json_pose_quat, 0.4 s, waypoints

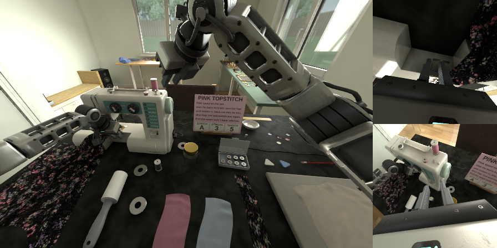R 497 94 374, 52 47 -71, 67 -74 0, 27. L 586 413 60, 44 -1 -90, 1 100 0, 20. Base. Head 6 34. Camera 128 9 478, 82 8 -57, 10 -99 0
{"right": {"position": [0.497, 0.094, 0.374], "rotation": [0.135, -0.864, -0.331, -0.355], "gripper": 0.027}, "left": {"position": [0.586, 0.413, 0.060], "rotation": [0.227, 0.004, 0.974, -0.002], "gripper": 0.020}, "base": [0.000, 0.000, 0.000], "head": [0.100, 0.601]}

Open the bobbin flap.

{"left": {"position": [0.586, 0.419, 0.061], "rotation": [0.232, 0.011, 0.973, 0.001]}, "head": [0.095, 0.583]}
